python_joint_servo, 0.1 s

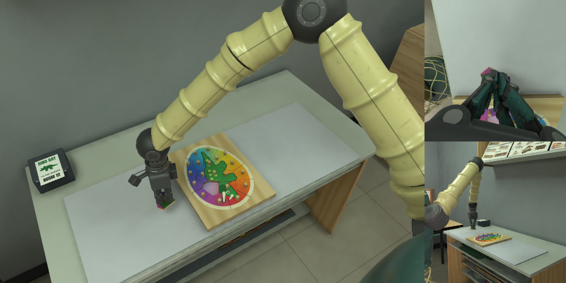R joints 135 8 24 102 -35 -42 -7, 744 -82 97, 0 0 -100, 71 -70 0, 6. Torso joints 519. Camera 284 319 944, 39 -57 -72, -84 -55 -2
arm.servo_j([2.348, 0.143, 0.414, 1.780, -0.603, -0.728, -0.114])
arm.gripper.move(0.006)
torso.move(0.519)

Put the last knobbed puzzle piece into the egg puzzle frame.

arm.servo_j([2.381, 0.270, 0.401, 1.885, -0.743, -0.731, -0.346])
arm.gripper.move(0.007)
torso.move(0.520)
